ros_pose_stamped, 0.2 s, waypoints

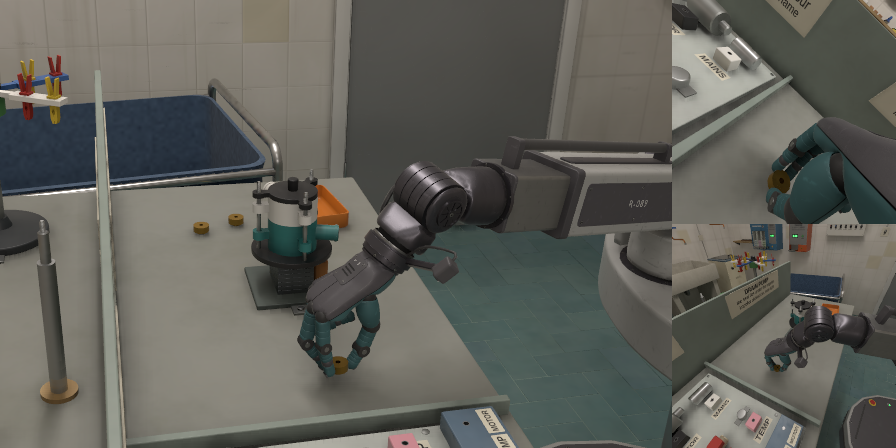R 625 343 30, 0 0 -100, 97 26 0, 17, tips 15 32 121, 24 63 123, 6 64 123, -8 29 68, -16 30 60. Base. Camera 734 1309 667, -9 -90 -42, -100 8 4
pose: {position: {x: 0.6245, y: 0.3433, z: 0.0304}, orientation: {x: -0.610, y: -0.793, z: -0.003, w: 0.001}}
gripper: {position: 0.0169}
thumb: {thumb_x: 0.0155, thumb_y: 0.0319, thumb_z: 0.1213}
index: {index_x: 0.0240, index_y: 0.0633, index_z: 0.1226}
middle: {middle_x: 0.0055, middle_y: 0.0644, middle_z: 0.1227}
ring: {ring_x: -0.0077, ring_y: 0.0286, ring_z: 0.0684}
little: {little_x: -0.0164, little_y: 0.0301, little_z: 0.0596}
base: {forward: 0.0000, left: 0.0000, turn_left: 0.000}

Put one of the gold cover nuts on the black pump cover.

pose: {position: {x: 0.6288, y: 0.3171, z: 0.0633}, orientation: {x: -0.606, y: -0.795, z: -0.002, w: 0.000}}
gripper: {position: 0.0022}
thumb: {thumb_x: 0.0173, thumb_y: 0.0480, thumb_z: 0.1155}
index: {index_x: 0.0227, index_y: 0.0559, index_z: 0.1209}
middle: {middle_x: 0.0054, middle_y: 0.0545, middle_z: 0.1187}
ring: {ring_x: -0.0077, ring_y: 0.0286, ring_z: 0.0644}
little: {little_x: -0.0164, little_y: 0.0311, little_z: 0.0576}
base: {forward: 0.0001, left: 0.0001, turn_left: 0.000}
